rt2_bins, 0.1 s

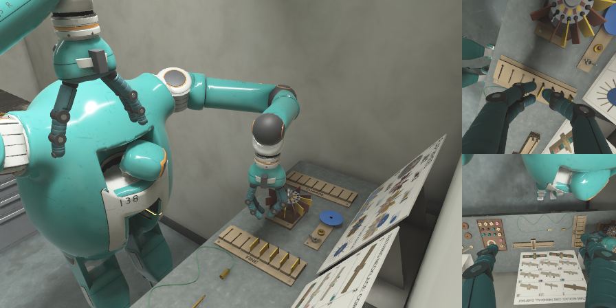R 270 -140 436, 0 1 -100, 0 100 1, 126, tips 0 -75 146, 12 74 147, -12 74 147. L 396 180 116, 0 0 -100, 93 37 0, 8, tips 0 13 145, 12 -12 147, -12 -12 147. Base. Camera 742 -399 660, -54 69 -48, 79 61 -2

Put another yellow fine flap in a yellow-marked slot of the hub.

0 128 128 128 128 128 128 0 128 128 128 128 128 128 128 128 128 126 119 118 129 129 107 238 128 128 128 128 128 128 128 128 128 128 128 128
